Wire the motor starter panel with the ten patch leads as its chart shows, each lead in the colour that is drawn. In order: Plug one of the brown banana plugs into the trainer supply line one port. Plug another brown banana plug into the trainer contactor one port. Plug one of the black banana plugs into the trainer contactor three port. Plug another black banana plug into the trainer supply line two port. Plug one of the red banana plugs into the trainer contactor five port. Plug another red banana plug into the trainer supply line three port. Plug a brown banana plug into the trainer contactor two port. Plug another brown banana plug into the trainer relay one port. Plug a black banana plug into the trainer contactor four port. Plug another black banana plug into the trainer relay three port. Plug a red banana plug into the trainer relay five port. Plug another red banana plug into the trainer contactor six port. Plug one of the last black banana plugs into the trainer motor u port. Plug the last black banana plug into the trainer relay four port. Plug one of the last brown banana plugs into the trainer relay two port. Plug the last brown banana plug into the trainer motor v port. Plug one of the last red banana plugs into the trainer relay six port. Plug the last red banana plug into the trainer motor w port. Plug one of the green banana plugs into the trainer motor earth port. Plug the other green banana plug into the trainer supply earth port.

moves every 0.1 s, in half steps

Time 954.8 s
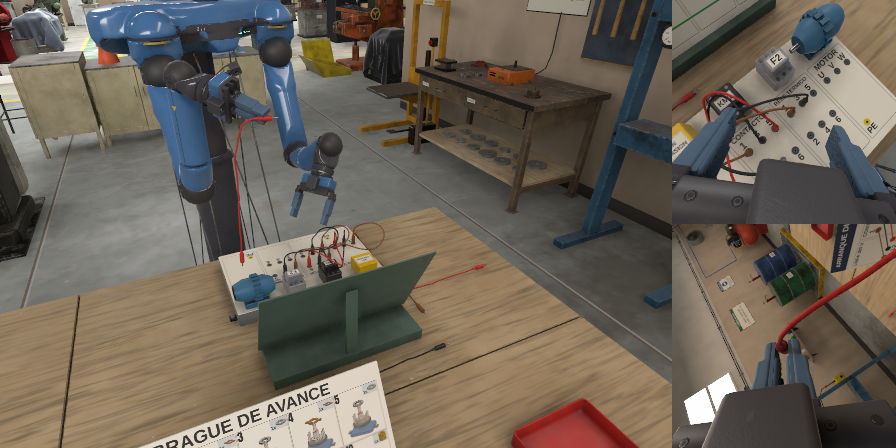C531 R465572489588529463485591538010e404633525 L479663526470579447413500549094e466649623

R554480614502462506500
R553482610506462507500
R547484597506466507500
R538488583506470505500
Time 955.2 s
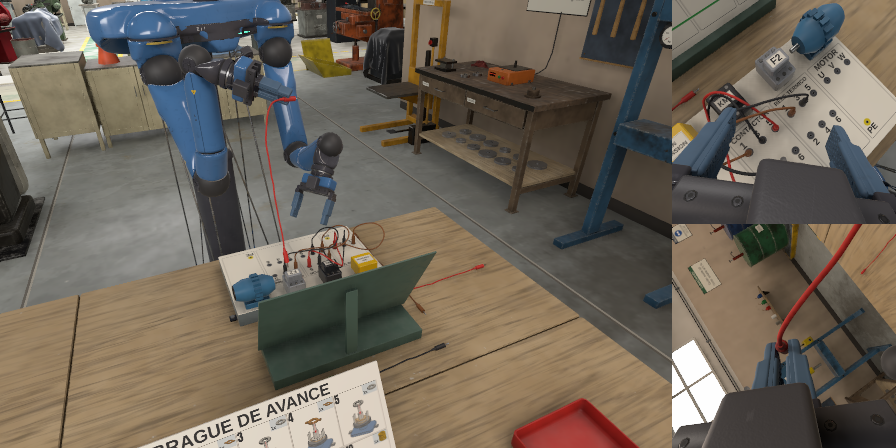C531 R476568512593534488472590534010e415628526 L479663526470579447413500549094e466649623

R530490566507476504500
R521492550507482502500
R512496528502490501500
R502498508500496500500
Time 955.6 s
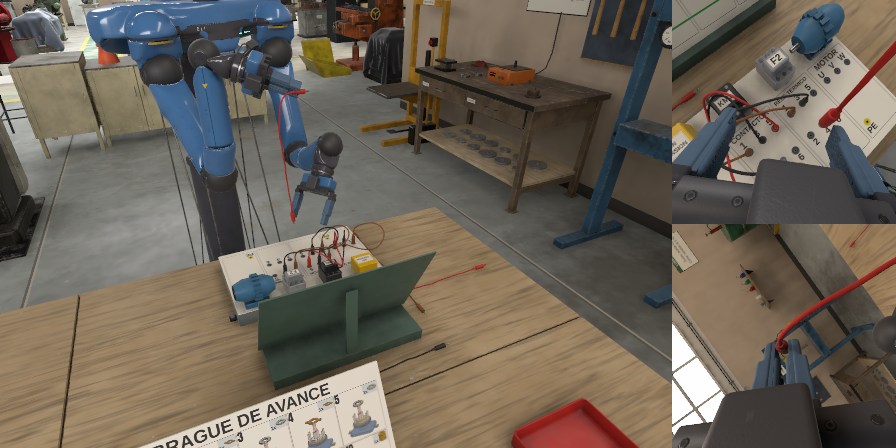C531 R480567521593536500466588533010e420625527 L479663526470579447413500549094e466649623

hold
hold
hold
hold
